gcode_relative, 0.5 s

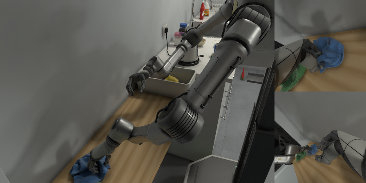R 541 153 212, -31 86 -40, 94 34 0, 26, tips 15 30 134, 25 72 136, 7 72 135, -11 73 131. L 580 505 16, 2 2 -100, -74 -67 -3, 22, tips 16 -36 132, 24 -72 134, 6 -76 134, -11 -78 131. Camera 139 1014 818, 35 -77 -54, -92 -38 -6

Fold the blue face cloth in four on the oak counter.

T2 G91 G1 X0.0 Y0.0 Z0.0 A0.0 B0.0 C0.0 S33.5
T2 M100 (thumb) 0.5 -0.1 0.5
T2 M100 (index) -0.1 1.5 0.3
T2 M100 (middle) -0.1 2.3 0.1
T2 M100 (ring) 0.0 2.5 0.2
